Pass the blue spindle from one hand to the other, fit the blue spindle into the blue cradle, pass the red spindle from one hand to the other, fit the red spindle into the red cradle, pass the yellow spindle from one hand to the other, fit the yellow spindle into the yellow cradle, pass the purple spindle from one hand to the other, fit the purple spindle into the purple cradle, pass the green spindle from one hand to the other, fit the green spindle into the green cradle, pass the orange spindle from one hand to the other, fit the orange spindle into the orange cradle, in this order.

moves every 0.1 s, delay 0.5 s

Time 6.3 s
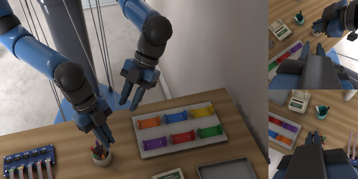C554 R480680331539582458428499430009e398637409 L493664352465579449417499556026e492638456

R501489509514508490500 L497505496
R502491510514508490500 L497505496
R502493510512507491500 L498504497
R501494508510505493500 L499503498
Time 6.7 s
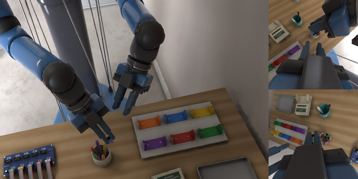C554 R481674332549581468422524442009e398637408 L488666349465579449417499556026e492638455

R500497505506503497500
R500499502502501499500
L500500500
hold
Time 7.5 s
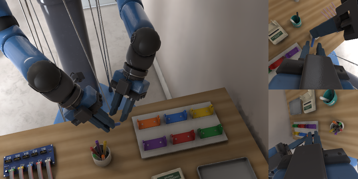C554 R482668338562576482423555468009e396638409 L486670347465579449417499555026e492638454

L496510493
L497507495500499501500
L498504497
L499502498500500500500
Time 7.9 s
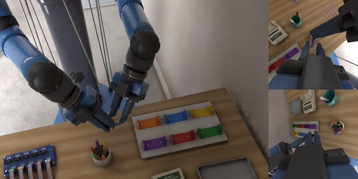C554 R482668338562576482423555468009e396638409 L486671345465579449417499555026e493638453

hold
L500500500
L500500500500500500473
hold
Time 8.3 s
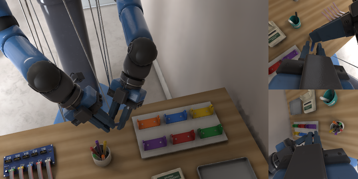C554 R482668338562576482423555468009e396638409 L484675343465578448416499555026e493638452

hold
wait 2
R500500500
hold
hold
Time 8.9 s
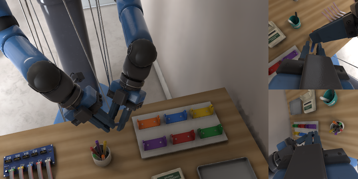C554 R482668338562576482423555468009e396638409 L484676342465578448416499555026e493638451

R500500500500500500515
hold
hold
hold
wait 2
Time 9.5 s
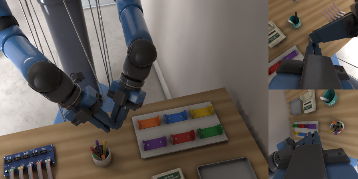C554 R482668338562576482423555468009e396638409 L484676342465578449416499555009e493638451

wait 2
R494493502499501501500 L508502504499501498500
R487489503498503503500 L516504508499502495500
R481498502496506507500 L522505512499504490500
R477511500493509510492 L527506514500506486500
R477521499491511511500 L530507515500506485500
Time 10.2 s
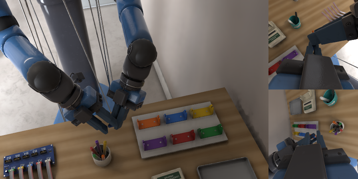C554 R482668338562576482423555468024e396638409 L484676342465578448416499555009e493638451

R480526498491511511500 L530507515500507484500
R481527497490511511500 L530508515500507484500
R482526496490511510500 L531508515501507484500
R485522497492509508500 L531507514501507484500
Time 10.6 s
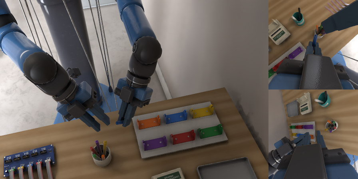C554 R476667338555580475417548471024e394638412 L491678346471581449420509559009e492638454

R489516498493506506500 L530507514501507484500
R494508500496503503500 L530508515502507484500
L530508515502507484500
R499500500 L530508515503508484500
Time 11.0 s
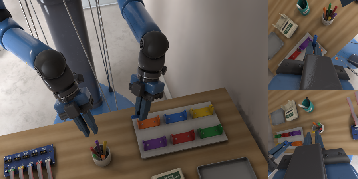C554 R467678337536582456407530480016e389638418 L505681353485586451431526567009e491638458

R500500500 L530509515503508484500
L528513514503507484500
L525517512504507485500
L518519509504506487500
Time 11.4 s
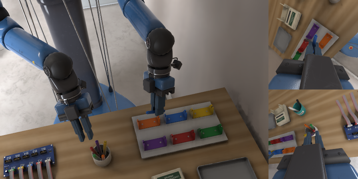C554 R463684337526580447403522485016e386637419 L518684359501589454447540575009e490638461

L511520505503505489500
L504517502502503493500
L501512501
hold
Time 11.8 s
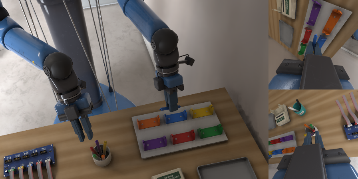C554 R463684337526580447403522485016e386637419 L531689365517588456467547582009e488637463

L500501500
hold
hold
L501502500
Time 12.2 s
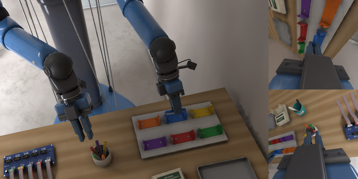C554 R463684337526580447403522485016e386637419 L535697367526587459478547586009e488637464

L502504499
L502505500
L502505500
L501505500
L501504500500500499500
L501504500500500497500
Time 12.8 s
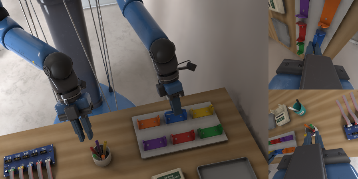C554 R463684337526580447403522485016e386637419 L536699367526587459478547586009e488637464

L500505500501500496500
L499505500501500496500
L500505500501500496500
L500503500
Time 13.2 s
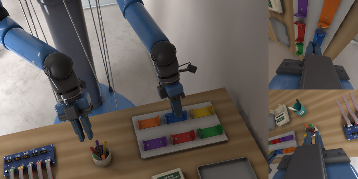C554 R463684337526580447403522485016e386637419 L536701367526587459478547586009e488637463

hold
hold
L500502500500500500510
L500502500500500500507
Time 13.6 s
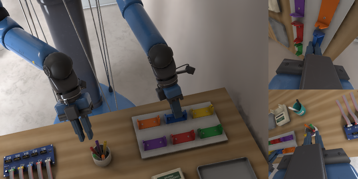C554 R463684337526580447403522485016e386637419 L536703367530586460481547586009e489637463

hold
hold
hold
hold
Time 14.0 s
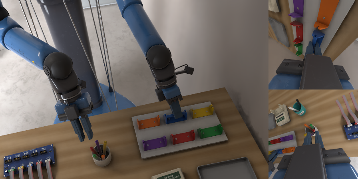C554 R463684337526580447403522485016e386637419 L536703367532586460481547586009e489637463

hold
hold
R502508495500501500500 L498489502
R505516490 L495479504499500502510
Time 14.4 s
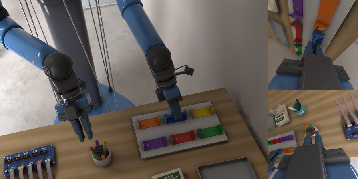C554 R463684337526580447403522485016e386638419 L536704367532586460481547586016e489637463

R506518488 L491473504498499506500
R505516490 L487472501496497510500
R504512493 L486477498496497510500
R503507495 L487484497497498507500
R501503497 L492492497499499504500
R500501499
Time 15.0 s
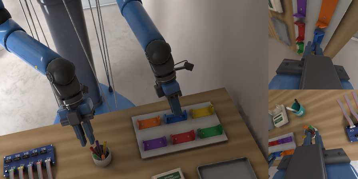C554 R464688334526581447403521486016e388638418 L535698368530586459480548586016e488637465

hold
R500500501500501500484
hold
hold
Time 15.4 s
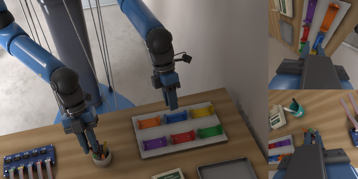C554 R465693331526581447403521486016e391638415 L529689368521587456471549582026e487637468

hold
hold
hold
hold
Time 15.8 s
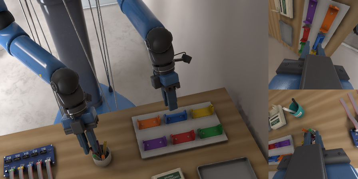C554 R465693331525581446403522487016e391638415 L529689367520587456470548582026e487637467

hold
R499492500 L493495498499499502500
R498483500 L486491495498499505500
R497475500 L480488492497498507500
R497471500501500500500 L476485490497498509500
R497475501504501496500 L471482488496497511500
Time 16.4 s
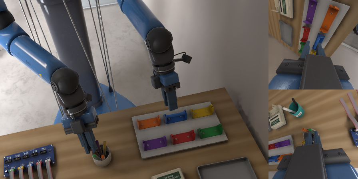C554 R465693331525581446403522487009e391638415 L529689367520587456471548582026e487637467

R499481501507503492500 L468480486496497512500
R502483502510504490500 L466479486497497513500
R505482502511505488500 L465479486496497513500
R509484504511505488500 L465479485496497513500
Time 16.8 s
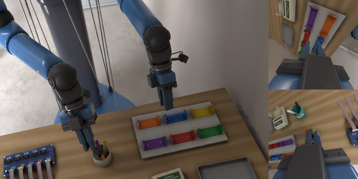C554 R465687331525580446403522487009e390638416 L524686365516587454466549580026e488637468

R513487507512505488500 L465479485497497514500
R516490508513505488500 L467481485497497513500
R517493508513505489500 L470487485498498512500
R518496508513505489500 L476494485498498510500
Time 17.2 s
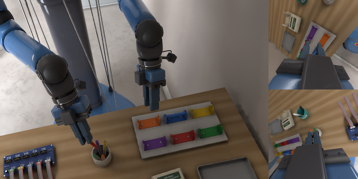C554 R464677332532583453406532493009e391638416 L510677360503586450454546576026e489637466

R518497508512505489500 L482501486498498508500
R516497507511504491500 L488506489499499505500
R512497506509503493500 L495507492499500503500
R507498503505502496500 L498505497
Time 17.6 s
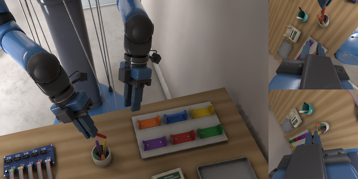C554 R470671334544583465413549508009e393638414 L495668353489583445442539571026e491637463

hold
hold
R499500501500500500500 L500499500
hold
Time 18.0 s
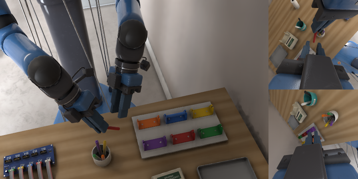C554 R477670337555580477423559524009e395638411 L486668347481580443435533569026e492638459

R500499500
L500503498
L499508493
R500500500 L497511491
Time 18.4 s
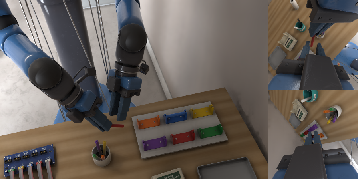C554 R479669338557579479426561528009e395638410 L486670346480579443435533569026e492638458

L497511491500500501500
L498509493
L499506494
L499504497
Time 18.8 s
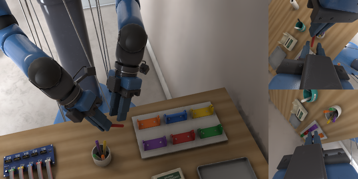C554 R479669338557580479426561528009e395638411 L486670346480579443435533569026e492638458

hold
hold
L500499500499500500474
hold
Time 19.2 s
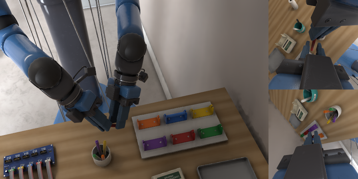C554 R479669338557580479426561528009e395638411 L485675342479579443435532569026e492638455

R500500500 L500500500500500500500
hold
hold
hold
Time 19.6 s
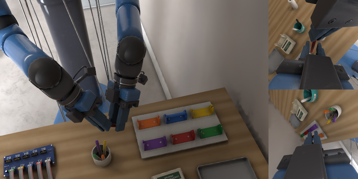C554 R479669338557580479426561528009e395638411 L485676341479579443435532569026e492638454

hold
hold
R500500500500500500515
hold
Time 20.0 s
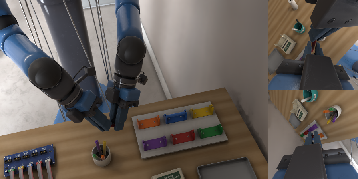C554 R479669338557580479426561528009e395638411 L484676341479579442435533569010e492638455

hold
hold
hold
hold
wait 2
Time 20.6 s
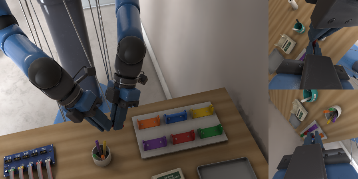C554 R479669338557580479426561528021e395638411 L485676341479579442435533569008e492638454

R494492502 L510502501500500498500
R489485504499499501500 L522504502501501495500
R490486504496495502500 L531507504502502491500
R493491503492491504496 L538508505502503487500
R493494503490489506500 L544510506503504485500
R493496503489488506500 L547511506503504484500
R494501502489487506500 L548511505503504483500
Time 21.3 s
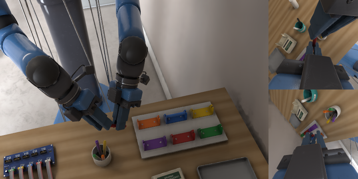C554 R477667339557580479425561528024e395638411 L488676342480580443436534569008e492638455

R495506502489487507500 L549510505504504483500
R497509501489487507500 L549511506504503484500
R499510500489486507500 L547512506504503484500
R500511500489487507500 L541515505505504485500
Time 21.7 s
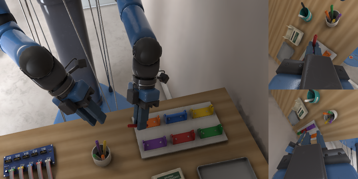C554 R474663340554581477419558510024e393638413 L505680344493584446447543573008e493638453

R501511500489487507500 L534518504505504486500
R500510500489487507500 L523521503503503489500
R500510500490487507500 L512521502502502492500
R500510500490487507500 L504516501502501495500
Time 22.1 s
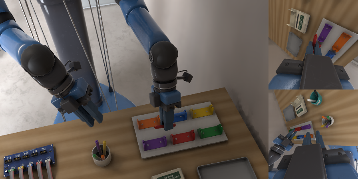C554 R472666341551582474414548483020e392638415 L526685346511586451463549579008e494638451

R500510500490486508500 L500511500
R499510501490486508500 L500506500
R500510500490487508500
R500511500491487508500
